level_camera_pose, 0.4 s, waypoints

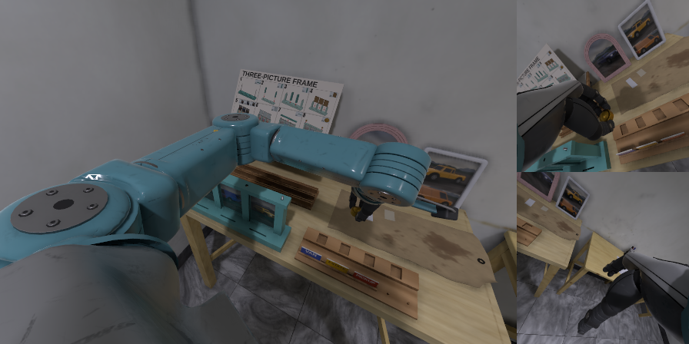R 468 321 -133, 0 100 0, 77 0 64, 96, tips 15 -12 123, 21 106 124, 4 106 125. L 229 375 311, 2 100 0, -28 1 -96, 19, tips 17 -33 123, 25 -67 125, 5 -67 123. Base. Head 51 39. Camera 604, 0 63 77, 100 0 0
R617580217500600500577500564096t500500500i500500500m500500500 L557594328502600500472501404019t500500500i500500500m500500500 B500500500 E500500

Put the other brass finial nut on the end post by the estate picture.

L535594340500600500526500403004t500488496i499506499m500506498
